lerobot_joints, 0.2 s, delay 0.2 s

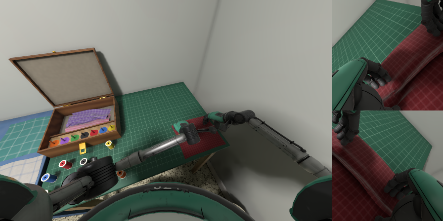R joints 9 52 -27 100 59 -47 -13, 446 -259 19, -3 1 -100, 83 56 -2, 47, tips 15 15 124, 21 78 126, 4 78 125, -13 78 122, -28 80 109. L joints 28 2 -67 89 -9 -86 74, 394 -99 19, -3 -2 -100, -99 -12 3, 48, tips 15 -15 124, 21 -78 125, 4 -78 125, -12 -78 122, -28 -80 109. Torso joints 341. Base. Head 0 48. Camera 96 0 594, 64 0 -77, 0 -100 0
{"right_j1.pos": 9.4, "right_j2.pos": 52.2, "right_j3.pos": -26.8, "right_j4.pos": 99.8, "right_j5.pos": 59.2, "right_j6.pos": -47.3, "right_j7.pos": -13.2, "right_grip.pos": 49, "right_thumb_x.pos": 15.3, "right_thumb_y.pos": 15.3, "right_thumb_z.pos": 124.4, "right_index_x.pos": 20.8, "right_index_y.pos": 77.8, "right_index_z.pos": 125.6, "right_middle_x.pos": 3.8, "right_middle_y.pos": 77.6, "right_middle_z.pos": 125.4, "right_ring_x.pos": -12.5, "right_ring_y.pos": 78.1, "right_ring_z.pos": 121.7, "right_little_x.pos": -28.0, "right_little_y.pos": 79.7, "right_little_z.pos": 109.1, "left_j1.pos": 27.7, "left_j2.pos": 2.5, "left_j3.pos": -67.0, "left_j4.pos": 89.1, "left_j5.pos": -9.4, "left_j6.pos": -86.2, "left_j7.pos": 74.0, "left_grip.pos": 49, "left_thumb_x.pos": 14.9, "left_thumb_y.pos": -15.2, "left_thumb_z.pos": 124.3, "left_index_x.pos": 20.9, "left_index_y.pos": -77.7, "left_index_z.pos": 125.4, "left_middle_x.pos": 3.9, "left_middle_y.pos": -77.7, "left_middle_z.pos": 125.3, "left_ring_x.pos": -12.3, "left_ring_y.pos": -78.4, "left_ring_z.pos": 121.6, "left_little_x.pos": -27.5, "left_little_y.pos": -80.0, "left_little_z.pos": 109.3, "t1.pos": 341.3, "forward.pos": 0.0, "left.pos": 0.0, "turn_left.pos": 0.0, "pan.pos": 0.0, "tilt.pos": 48.1}

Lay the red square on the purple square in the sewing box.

{"right_j1.pos": 9.3, "right_j2.pos": 51.9, "right_j3.pos": -27.0, "right_j4.pos": 99.2, "right_j5.pos": 59.2, "right_j6.pos": -46.9, "right_j7.pos": -13.6, "right_grip.pos": 49, "right_thumb_x.pos": 15.2, "right_thumb_y.pos": 15.7, "right_thumb_z.pos": 124.4, "right_index_x.pos": 20.8, "right_index_y.pos": 77.8, "right_index_z.pos": 125.6, "right_middle_x.pos": 3.8, "right_middle_y.pos": 77.6, "right_middle_z.pos": 125.4, "right_ring_x.pos": -12.5, "right_ring_y.pos": 78.3, "right_ring_z.pos": 121.7, "right_little_x.pos": -27.9, "right_little_y.pos": 79.9, "right_little_z.pos": 109.1, "left_j1.pos": 27.6, "left_j2.pos": 2.4, "left_j3.pos": -67.1, "left_j4.pos": 88.7, "left_j5.pos": -9.6, "left_j6.pos": -85.7, "left_j7.pos": 74.2, "left_grip.pos": 48, "left_thumb_x.pos": 14.8, "left_thumb_y.pos": -16.2, "left_thumb_z.pos": 124.3, "left_index_x.pos": 21.0, "left_index_y.pos": -77.5, "left_index_z.pos": 125.4, "left_middle_x.pos": 3.9, "left_middle_y.pos": -77.9, "left_middle_z.pos": 125.4, "left_ring_x.pos": -12.3, "left_ring_y.pos": -78.6, "left_ring_z.pos": 121.7, "left_little_x.pos": -27.5, "left_little_y.pos": -80.2, "left_little_z.pos": 109.3, "t1.pos": 341.2, "forward.pos": 0.0, "left.pos": -0.2, "turn_left.pos": 0.0, "pan.pos": 0.0, "tilt.pos": 48.1}
